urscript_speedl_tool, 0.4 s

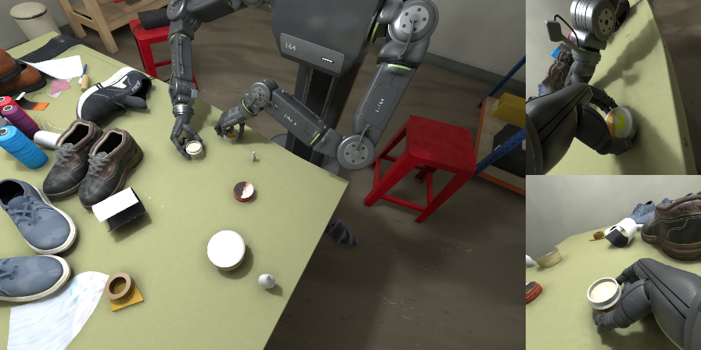R -196 606 499, 60 56 -57, -70 0 -72, 30, tips 13 9 105, 13 65 106, 5 36 63, -8 34 55, -18 33 50. L -82 607 578, -4 100 -5, 100 4 -4, 46, tips 13 -10 104, 20 -68 105, 5 -68 105, -8 -34 54, -18 -33 49. Camera 624, 3 83 56, 100 -4 0

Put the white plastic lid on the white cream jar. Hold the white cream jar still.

speedl(in_tool([0.000, 0.000, 0.000, 0.00, 0.00, 0.00]), a=5) # right
rq_move(218) # right
set_thumb([0.005, 0.081, -0.024]) # right
set_index([0.009, -0.065, -0.027]) # right
set_middle([0.000, 0.000, -0.012]) # right
set_ring([0.000, 0.000, -0.006]) # right
set_little([0.002, 0.000, -0.006]) # right
speedl(in_tool([0.000, 0.000, 0.000, 0.00, 0.00, 0.00]), a=5) # left
rq_move(161) # left
set_thumb([0.000, -0.016, -0.008]) # left
set_index([-0.002, 0.018, -0.006]) # left
set_middle([0.000, 0.016, -0.006]) # left
set_ring([0.000, 0.000, -0.005]) # left
set_little([0.003, 0.001, -0.006]) # left
